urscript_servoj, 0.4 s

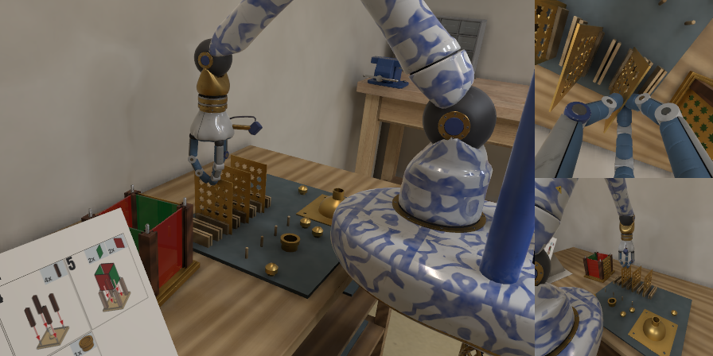R joints -4 34 5 104 -5 42 -78, 519 61 138, 0 -1 -100, 1 100 -1, 3, tips 0 -10 148, 7 5 148, -8 6 148. Torso joints 576. Base. Camera -58 820 542, 46 -80 -39, -85 -52 6
servoj([-0.0637, 0.5966, 0.0911, 1.8110, -0.0835, 0.7384, -1.3623])
rq_move(249)
set_thumb([0.000, -0.010, 0.148])
set_index([0.007, 0.005, 0.148])
set_middle([-0.008, 0.006, 0.148])
set_torso([0.576])
set_base([0.000, 0.000, 0.0000])

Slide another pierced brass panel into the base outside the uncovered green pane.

rq_move(207)
set_thumb([0.000, 0.015, 0.131])
set_index([-0.022, -0.013, 0.123])
set_middle([0.019, -0.011, 0.124])
set_base([0.000, 0.000, 0.0001])
